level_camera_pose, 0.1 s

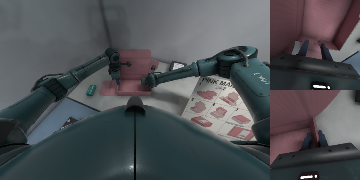R 100 532 439, 4 79 62, 100 -4 -1, 26. L -117 494 417, 1 100 3, 2 3 -100, 41. Base. Head 0 56. Camera 569, 0 83 56, 100 0 0
R525633360504579562600496499026 L471624354501600503502503400041 B500500500 E500500

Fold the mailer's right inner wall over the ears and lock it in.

R525635360505579562600495499016 L471627353501600499502499400041
